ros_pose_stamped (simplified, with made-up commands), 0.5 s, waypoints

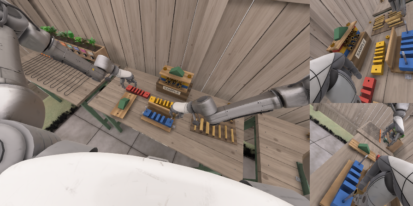R 444 -52 163, 1 4 -100, 30 95 4, 3, tips 16 36 134, 17 63 135, 7 49 68, -11 47 61. L 606 295 204, 0 0 -100, -47 88 0, 41, tips 12 -11 134, 16 -91 136, 7 -47 80, -11 -43 71. Base. Camera 126 14 770, 54 11 -83, 19 -98 0
right_pose: {position: {x: 0.4443, y: -0.0520, z: 0.1632}, orientation: {x: -0.152, y: -0.988, z: -0.022, w: 0.001}}
right_gripper: {position: 0.0032}
right_thumb: {thumb_x: 0.0162, thumb_y: 0.0364, thumb_z: 0.1339}
right_index: {index_x: 0.0170, index_y: 0.0629, index_z: 0.1353}
right_middle: {middle_x: 0.0072, middle_y: 0.0487, middle_z: 0.0675}
right_ring: {ring_x: -0.0107, ring_y: 0.0465, ring_z: 0.0605}
left_pose: {position: {x: 0.6063, y: 0.2953, z: 0.2040}, orientation: {x: -0.244, y: 0.970, z: 0.001, w: 0.000}}
left_gripper: {position: 0.0415}
left_thumb: {thumb_x: 0.0121, thumb_y: -0.0113, thumb_z: 0.1340}
left_index: {index_x: 0.0160, index_y: -0.0908, index_z: 0.1356}
left_middle: {middle_x: 0.0068, middle_y: -0.0472, middle_z: 0.0801}
left_ring: {ring_x: -0.0108, ring_y: -0.0433, ring_z: 0.0710}
base: {forward: 0.0000, left: 0.0000, turn_left: 0.000}

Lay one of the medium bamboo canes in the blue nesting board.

right_pose: {position: {x: 0.4331, y: 0.0772, z: 0.1456}, orientation: {x: -0.160, y: -0.987, z: -0.020, w: -0.003}}
right_gripper: {position: 0.0000}
right_thumb: {thumb_x: 0.0180, thumb_y: 0.0573, thumb_z: 0.1262}
right_index: {index_x: 0.0201, index_y: 0.0433, index_z: 0.1276}
right_middle: {middle_x: 0.0071, middle_y: 0.0487, middle_z: 0.0683}
right_ring: {ring_x: -0.0107, ring_y: 0.0466, ring_z: 0.0605}
left_pose: {position: {x: 0.6061, y: 0.2960, z: 0.2040}, orientation: {x: -0.244, y: 0.970, z: 0.001, w: 0.000}}
left_gripper: {position: 0.0417}
left_thumb: {thumb_x: 0.0123, thumb_y: -0.0110, thumb_z: 0.1340}
left_index: {index_x: 0.0161, index_y: -0.0912, index_z: 0.1355}
left_middle: {middle_x: 0.0068, middle_y: -0.0472, middle_z: 0.0802}
left_ring: {ring_x: -0.0108, ring_y: -0.0433, ring_z: 0.0711}
base: {forward: 0.0000, left: -0.0001, turn_left: 0.000}
